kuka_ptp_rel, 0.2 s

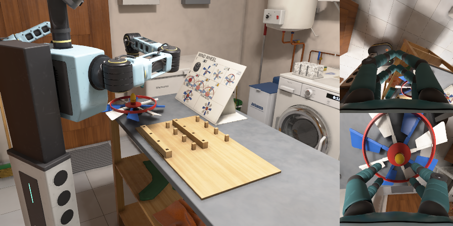R joints 92 9 -83 81 -89 96 105, 466 34 145, -1 3 -100, -84 54 2, 60, tips 19 -38 131, 19 38 131, -19 38 131, -19 -39 131. L joints 145 93 -120 120 -79 113 22, 346 398 216, 0 0 -100, 99 -15 0, 0, tips 19 5 130, 19 -8 130, -19 -6 130, -19 7 131. Torso joints 688. Base. Camera -609 -862 553, 78 50 -37, 54 -84 0

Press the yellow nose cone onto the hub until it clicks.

R: PTP_REL {A1 1.20, A2 3.27, A3 0.87, A4 -1.75, A5 0.67, A6 1.48, A7 -1.64}
R: GRIP(59.8)
